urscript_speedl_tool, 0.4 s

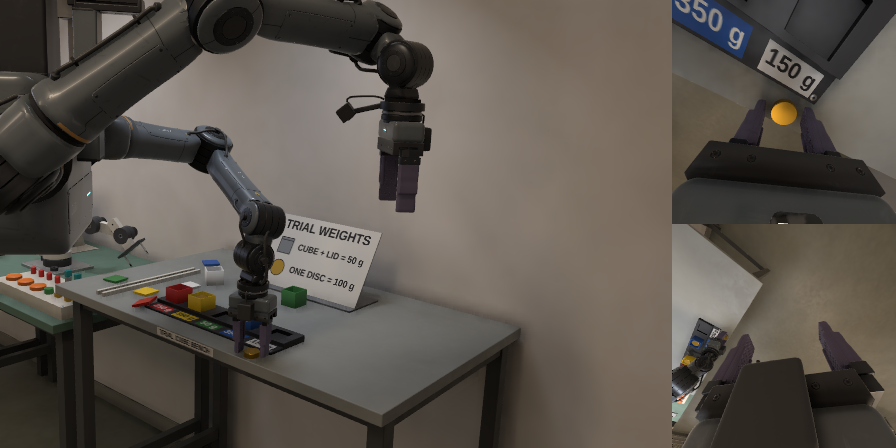R 104 176 1062, 0 100 0, 19 0 -98, 94. L -157 577 1395, 0 100 0, 95 0 -31, 50. Base. Camera 595, 1 20 98, 100 -5 0

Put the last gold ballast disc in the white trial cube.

speedl(in_tool([0.000, 0.000, 0.000, 0.00, 0.00, 0.00]), a=5) # right
rq_move(0) # right
speedl(in_tool([0.000, 0.000, -0.001, 0.00, 0.00, 0.00]), a=5) # left
rq_move(188) # left
set_base([0.000, 0.000, 0.000])
